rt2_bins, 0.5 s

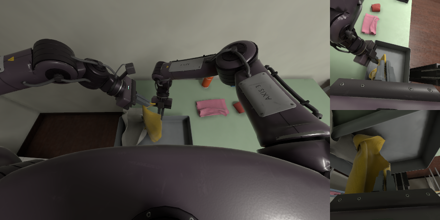R 387 30 209, -59 11 -80, -17 -98 -1, 5. L 362 79 412, 2 -63 -78, -99 -14 8, 3. Base. Head 0 62. Camera 121 4 806, 47 0 -88, 0 -100 0

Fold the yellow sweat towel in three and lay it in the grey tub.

0 131 100 137 130 126 71 253 127 128 124 143 164 188 255 128 128 128 128 128
